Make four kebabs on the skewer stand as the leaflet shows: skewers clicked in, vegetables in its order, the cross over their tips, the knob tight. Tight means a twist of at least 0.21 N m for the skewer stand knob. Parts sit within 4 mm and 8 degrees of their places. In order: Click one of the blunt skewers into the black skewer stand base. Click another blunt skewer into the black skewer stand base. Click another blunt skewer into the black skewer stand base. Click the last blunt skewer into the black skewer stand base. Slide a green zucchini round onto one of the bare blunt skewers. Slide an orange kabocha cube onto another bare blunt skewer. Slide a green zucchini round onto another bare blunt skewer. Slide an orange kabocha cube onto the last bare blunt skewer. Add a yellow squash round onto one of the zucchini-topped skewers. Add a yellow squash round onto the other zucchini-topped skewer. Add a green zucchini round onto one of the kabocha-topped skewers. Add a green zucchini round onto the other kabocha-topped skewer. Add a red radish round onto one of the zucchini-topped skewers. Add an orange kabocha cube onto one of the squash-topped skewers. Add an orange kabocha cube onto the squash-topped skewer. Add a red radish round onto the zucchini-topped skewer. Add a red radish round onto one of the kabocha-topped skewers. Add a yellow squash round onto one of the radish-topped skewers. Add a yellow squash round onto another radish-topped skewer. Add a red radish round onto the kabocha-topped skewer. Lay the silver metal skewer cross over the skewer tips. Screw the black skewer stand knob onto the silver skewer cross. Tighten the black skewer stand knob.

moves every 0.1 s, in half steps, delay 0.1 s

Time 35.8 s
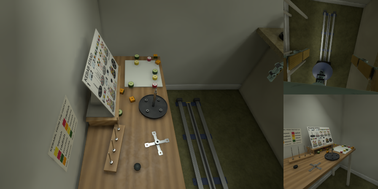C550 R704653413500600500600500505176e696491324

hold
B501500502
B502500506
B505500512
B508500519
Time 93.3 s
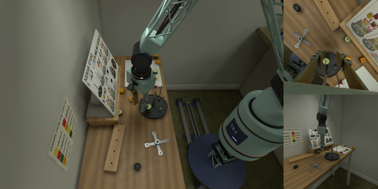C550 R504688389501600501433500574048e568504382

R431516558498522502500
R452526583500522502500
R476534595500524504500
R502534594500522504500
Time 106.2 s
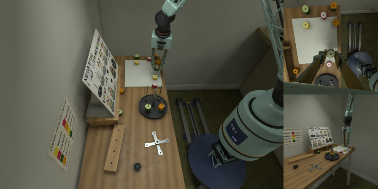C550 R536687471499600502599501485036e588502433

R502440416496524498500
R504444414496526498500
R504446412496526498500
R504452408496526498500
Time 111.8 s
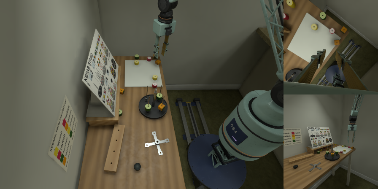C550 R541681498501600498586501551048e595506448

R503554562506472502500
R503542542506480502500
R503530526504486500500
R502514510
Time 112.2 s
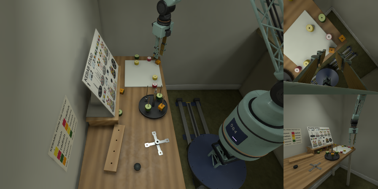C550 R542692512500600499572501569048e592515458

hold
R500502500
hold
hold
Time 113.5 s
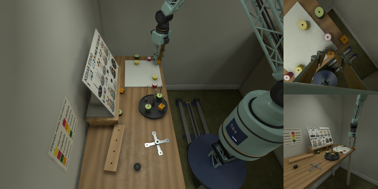C550 R542707513501600500571500570048e586525465

hold
R500498500500500502460
R500500500500500502460
R500500500500500500460
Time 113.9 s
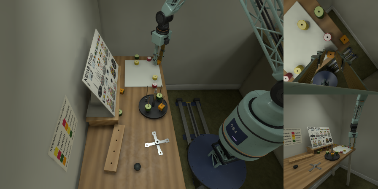C550 R542707513500600500571500570048e587525465

R500500498500500500461
hold
R500500500
hold
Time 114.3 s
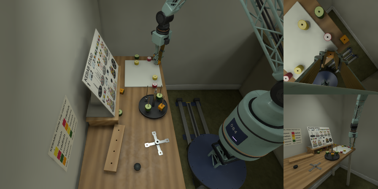C550 R542707513500600500571500570030e587525465

hold
hold
R500486500
R500468496
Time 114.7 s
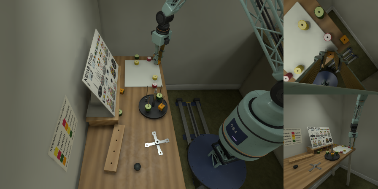C550 R542707513500600500571500570030e587525465

R496444480
R491432462500498498500
R485426442
R480430426498496498500
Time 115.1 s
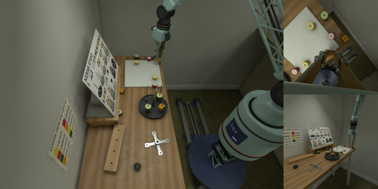C550 R541697509499600501571500571030e590517458

R478436414
R478438410
R478442408496496498500
R478446406
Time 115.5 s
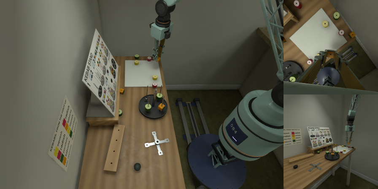C550 R537683492500600502570499572030e592505443

R476450405496498500500
R476452401496498500500
R474456401496496500500
R474460401
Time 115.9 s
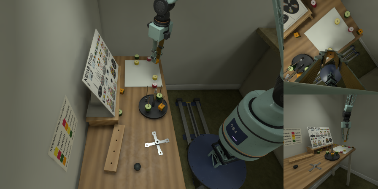C550 R532672472499600502568499573030e594496427

R474462399496498498500
R474466397496496498500
R474472395
R474478395494498500500
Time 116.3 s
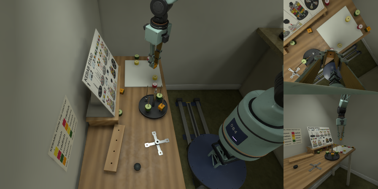C550 R526663448500600502566498575030e595490413

R473486393494498500500
R472496395496496500500
R474512405496496500500
R480524420
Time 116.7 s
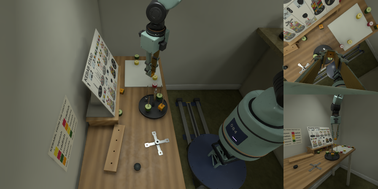C550 R521660428500600502565498576030e595487400

R487530446
R491526468
R496516488
hold
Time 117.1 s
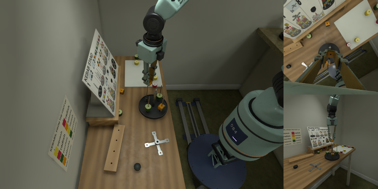C550 R518665416501600501564499577030e590489395

hold
hold
R498512500
R498524500
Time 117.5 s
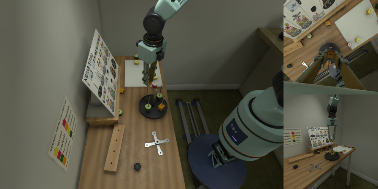C550 R518666416500600500564500577030e590489395

R498532500
R500534500
R500548500500498502500
R500566500
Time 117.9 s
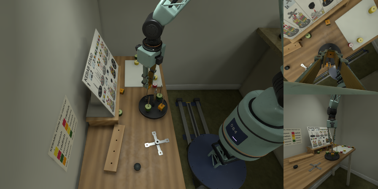C550 R518672416500600500564500577030e585492397

R500576500
R500580500
R500574500
R500562500
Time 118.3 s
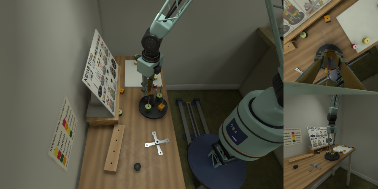C550 R518687416500600500563500577030e574501400

R502542500
R502528500500500502518
R500514500
R500504500
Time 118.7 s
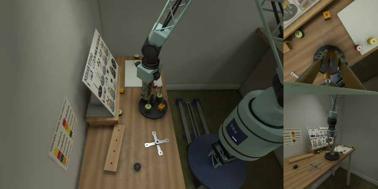C550 R518698416500600500563500577030e568507402

hold
hold
hold
hold
hold
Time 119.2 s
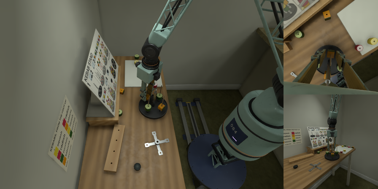C550 R518698416500600500563500577048e567507402

R500486500
R498474500
R494466502500504500500
R484468508500506498500
